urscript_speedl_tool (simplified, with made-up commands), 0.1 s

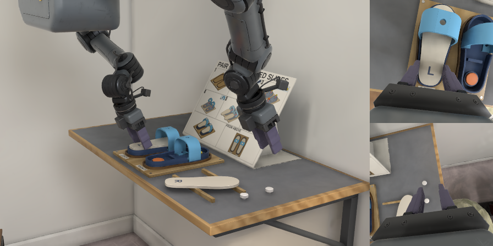R 218 408 1289, 40 88 25, 53 0 -85, 38. L -131 513 1637, 34 91 22, 54 0 -84, 57. Base. Camera 1361, 0 26 96, 100 -1 0

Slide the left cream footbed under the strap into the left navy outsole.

right: speedl(in_tool([0.000, 0.000, 0.000, 0.00, 0.00, 0.00]), a=5)
right: rq_move(153)
left: speedl(in_tool([-0.004, 0.000, -0.006, 0.00, 0.00, 0.00]), a=5)
left: rq_move(59)
set_base([0.000, 0.000, 0.00])
